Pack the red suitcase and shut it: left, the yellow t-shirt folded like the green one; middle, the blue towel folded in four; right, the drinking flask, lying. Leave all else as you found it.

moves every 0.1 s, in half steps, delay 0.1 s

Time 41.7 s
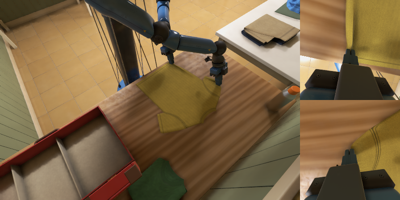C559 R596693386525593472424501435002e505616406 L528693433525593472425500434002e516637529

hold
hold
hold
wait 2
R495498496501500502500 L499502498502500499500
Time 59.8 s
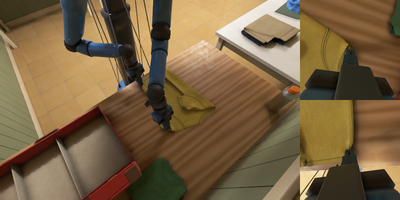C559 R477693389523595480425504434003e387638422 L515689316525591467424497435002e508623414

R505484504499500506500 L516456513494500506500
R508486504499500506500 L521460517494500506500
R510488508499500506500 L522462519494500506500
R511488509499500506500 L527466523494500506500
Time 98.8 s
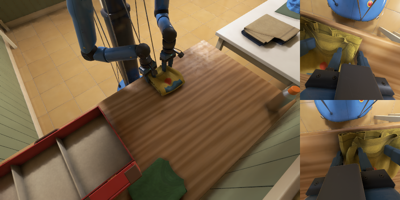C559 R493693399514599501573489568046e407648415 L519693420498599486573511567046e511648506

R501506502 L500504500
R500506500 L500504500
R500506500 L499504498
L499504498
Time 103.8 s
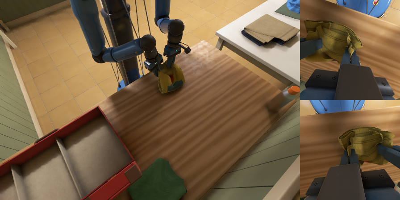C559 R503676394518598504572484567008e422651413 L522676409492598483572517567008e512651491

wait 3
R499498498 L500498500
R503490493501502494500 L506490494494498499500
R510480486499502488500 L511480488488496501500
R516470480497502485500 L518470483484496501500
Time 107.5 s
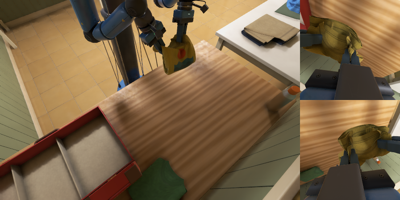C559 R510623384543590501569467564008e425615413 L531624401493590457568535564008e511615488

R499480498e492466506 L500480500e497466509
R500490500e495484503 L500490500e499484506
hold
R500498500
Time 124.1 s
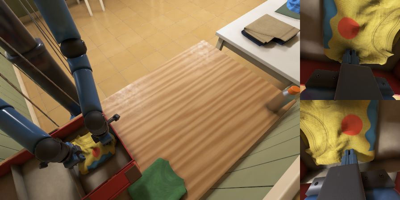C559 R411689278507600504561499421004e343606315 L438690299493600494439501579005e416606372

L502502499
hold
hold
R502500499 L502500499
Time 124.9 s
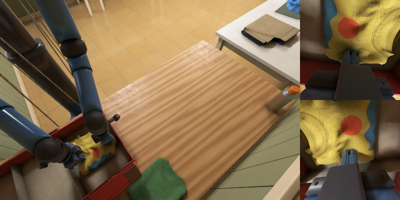C559 R412689278507600504561499421004e343606315 L439690298493600494439500579005e416606372

R500500500 L500500500
hold
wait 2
R500502500500500500515 L500500500500500500514
hold
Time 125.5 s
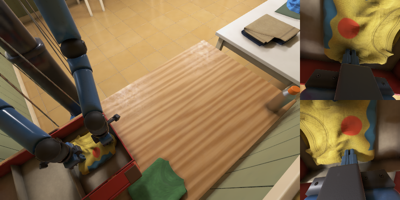C559 R412689278507600504561499421004e343606315 L439690298493600494439500579005e416606372

hold
L502502499
hold
hold
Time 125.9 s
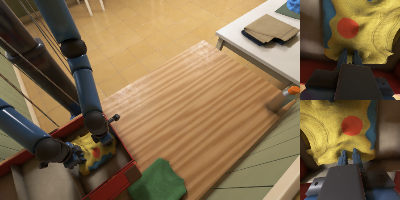C559 R412689278507600504561499421019e343606315 L439690298493600494439500579019e416606372

R500502500500500500516 L500502500500500500515
hold
hold
hold
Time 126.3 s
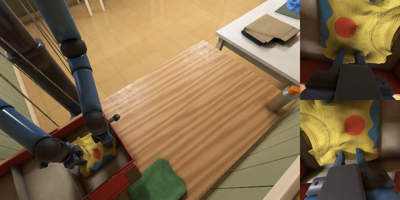C559 R412689278507600504561499421034e343606315 L439690298493600494439501579033e416606373

R499502498500500500515 L500500500500500500515
hold
hold
L502502499
R498502501501500502515 L502502499500500500516
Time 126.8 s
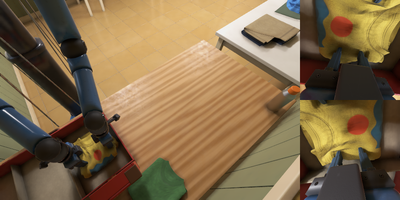C559 R412689278507600504561498421049e343606315 L439690298493600494439501579048e416606373

hold
hold
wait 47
R500500500500500500515 L500502500501500502515
hold
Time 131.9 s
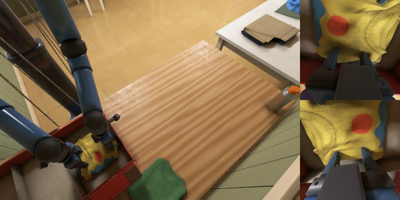C559 R412689278507600504561499421064e343606315 L439690298493600494439501579064e416606373

hold
hold
hold
hold
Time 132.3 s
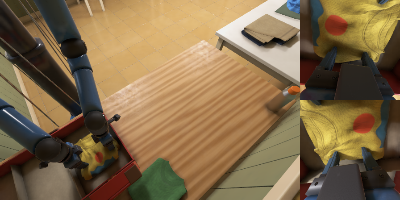C559 R412689278507600504561499421074e343606315 L439690298493600494439500579079e416606372

R500502500501500502516 L500500500502500499515
hold
L500502500500500500500
R498500501502500499500
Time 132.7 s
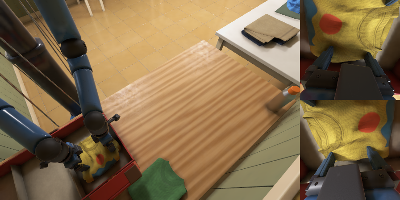C559 R412689278507600504561499421094e343606315 L439690298493600495439500579094e416606372

hold
hold
R499502498
hold
hold
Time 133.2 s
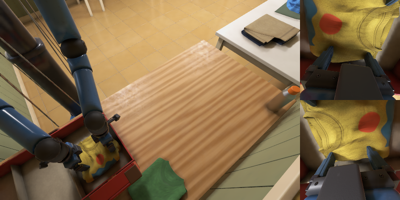C559 R412689278507600504561499421094e343606315 L439690298493600494439501579094e416606373

hold
hold
R497492502503500501500 L500486500
R492482503 L499470503503500501500
R492460503 L499450503
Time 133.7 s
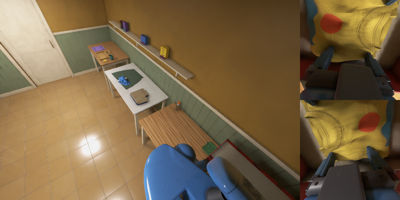C547 R669884308496600508584500555094e627802242 L651884337505600493416500445094e574802319

R498440494498500501500 L497434500498498501500
R497442492497506502500 L496438501498490501500
R497450492500516503500 L497448502500484500500
R498458494500524503500 L496458501498478501500
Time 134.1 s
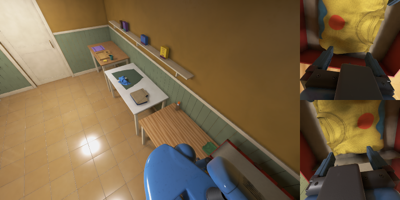C547 R669872306495600507586501551094e625803239 L650871337504600492419499441094e572803319

R497464492500528503500 L494464499498472501500
R495468491500530503500 L492466499498470501500
R495470491500530503500 L489468499498470501500
R495472491498528501500 L487472500498470501500
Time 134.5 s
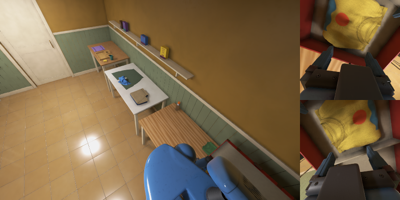C547 R668864304495599508595503531094e623803236 L648863337506600492434498425094e569803318

R494472489498528501500 L486474498498472501500
R494474489501530502500 L488474497498472501500
R495476491501530502500 L488476497498470501500
R497476490500530503500 L486476498498470501500
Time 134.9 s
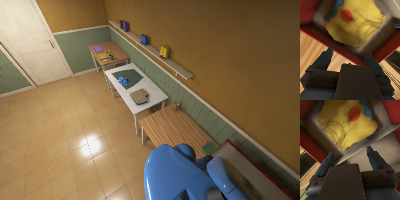C547 R667858302496599510600504509094e621804233 L646857336507600493452497412094e566804317

R497476490500528503500 L486476498498470501500
R495476491500528503500 L489476499497472500500
R495476491500530503500 L489476499497472500500
R494476489500530503500 L489476499497470500500
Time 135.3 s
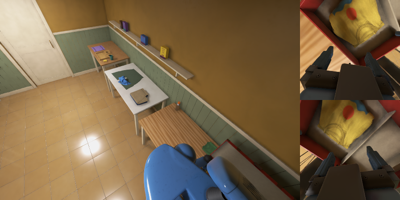C547 R666853300496599511599506486094e620804231 L643851336508599493474495404094e563804316

R494476489500528503500 L489476499496470501500
R495476491501528502500 L490476500496472501500
R497476492502530503500 L490476500497472500500
R495478491501530504500 L489478499497472500500
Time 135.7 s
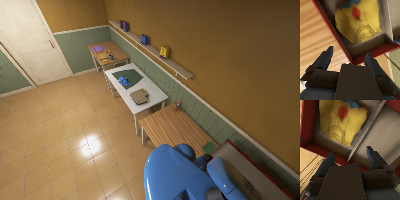C547 R665847297496599513592508461094e618805229 L640845336510599492499492400094e560805315

R494478489501528504500 L489478499497470502500
R495478491500528503500 L490478500497470502500
R495480491500528503500 L490480500497472500500
R495480491501528504500 L490480500497472500500
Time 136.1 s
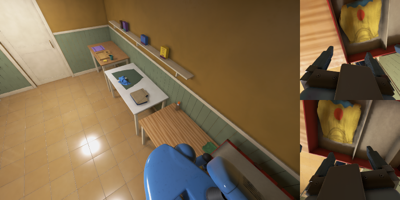C547 R664842296497599513582510444094e617805228 L638841336511599492519490402094e559805315

R497480490502528503500 L490480500496472501500
R497484492501524502500 L492484499497478500500
R496490495500516503500 L494490499497484500500
R498494497498508501500 L497496500498492501500
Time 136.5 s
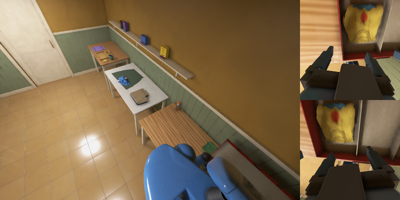C547 R663839294497599515570513429094e616805226 L636837336513599492537488408094e557805315

R502498499500502500500
hold
hold
hold
hold
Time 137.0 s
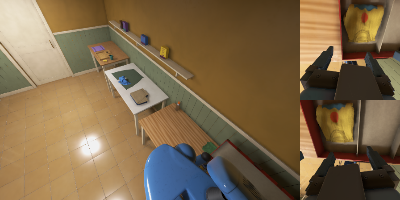C547 R663838293497599515568513428094e616805226 L636837336512599492539488409094e557805315

R499500498
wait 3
B500501500
B499504500
B498508500
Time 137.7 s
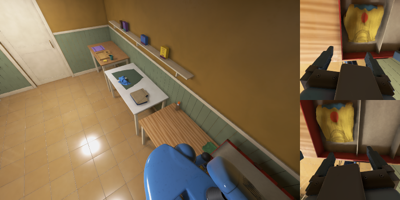C547 R663838293497599515568513428094e616805226 L636837336512599492539488409094e557805315

B496512500
B495516500
B494520500
B493523500
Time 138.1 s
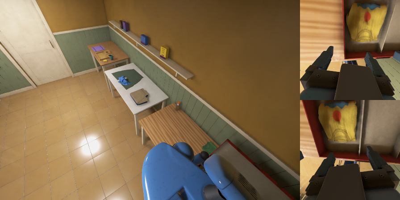C547 R659838296497599515568513428094e612805230 L632837339512599492539488409094e553805318

B492527500
B492530500
B491533499
B489536499
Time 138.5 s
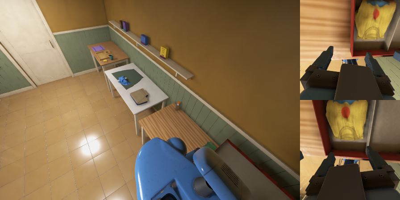C547 R650838304497599515568513428094e602805238 L622837347512599492539488409094e544805326

B488539500
B488542500
B487544500
B487546500
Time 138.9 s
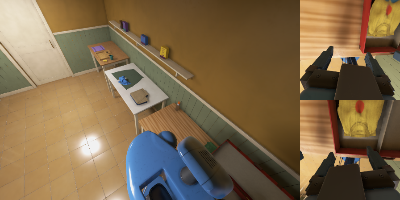C547 R634838318497599515568513428094e584805252 L607837360512599492539488409094e526805341

B486547500
B486549499
B485550499
B485551500
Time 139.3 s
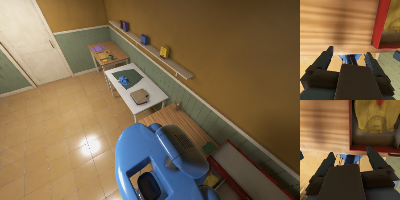C547 R619838330497599515568513428094e572805263 L592837373512599492539488409094e513805352

B485551500
B485552500
B485551499
B486551499
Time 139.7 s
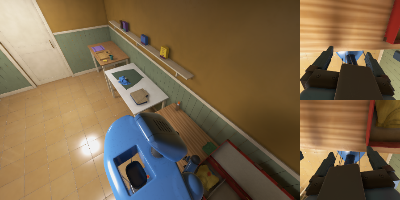C547 R601838346497599515568513428094e553805279 L573837388512599492539488409094e495805367

B486550500
B486549500
B486548500
B486546500
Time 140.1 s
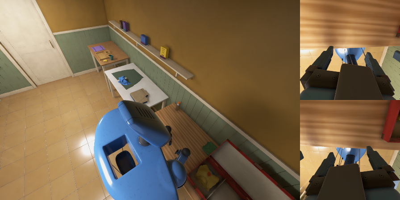C547 R583838361497599515568513428094e535805294 L556837404512599492539488409094e477805383

B487544500
B488542499
B489539499
B489536500
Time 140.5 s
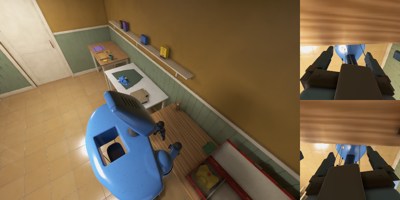C547 R567838375497599515568513428094e520805308 L540837417512599492539488409094e462805396

B490533500
B491531500
B492527500
B493524500
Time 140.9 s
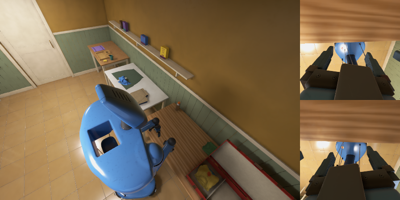C547 R555838385497599515568513428094e507805318 L528837427512599492539488409094e450805407

B494520500
B496516500
B497512500
B498508500
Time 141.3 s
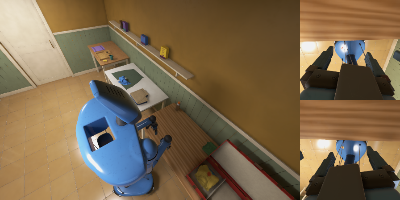C547 R547838392497599515568513428094e499805325 L520837434512599492539488409094e441805414

B498504500
B499502500
B500503500
B500506500
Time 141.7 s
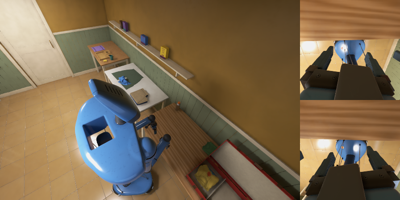C547 R546838393497599515568513428094e498805326 L519837435512599492539488409094e440805415

B500510500
B500514500
B500517500
B500519500
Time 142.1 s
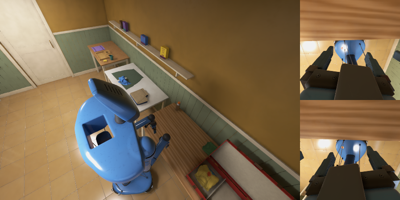C547 R544838395497599515568513428094e496805329 L517837438512599492539488409094e438805418

B500522500
B500525500
B500528500
B500531500
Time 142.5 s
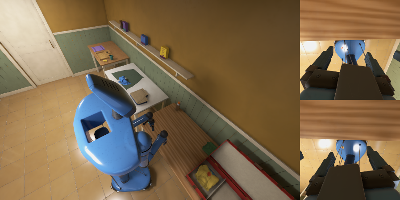C547 R538838404497599515568513428094e491805337 L511837447512599492539488409094e433805426

B500534500
B500537501
B500539501
B500542500
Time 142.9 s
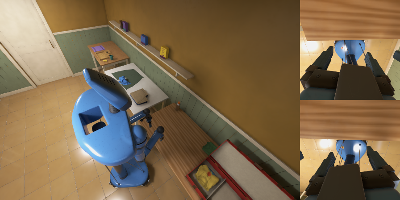C547 R530838417497599515568513428094e482805350 L503837459512599492539488409094e425805439

B500544500
B500546500
B500548501
B500550501
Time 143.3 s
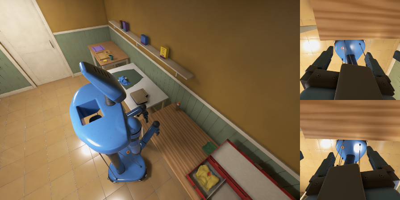C547 R519838433497599515568513428094e472805366 L492837476512599492539488409094e414805455

B500552500
B500554500
B500555501
B500557501
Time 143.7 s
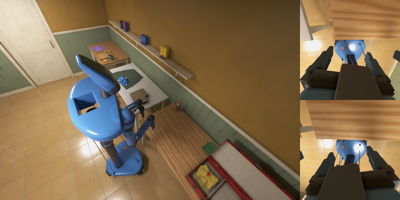C547 R506838453497599515568513428094e459805386 L479837495512599492539488409094e401805474

B500558500
B500559500
B500559500
B500560501
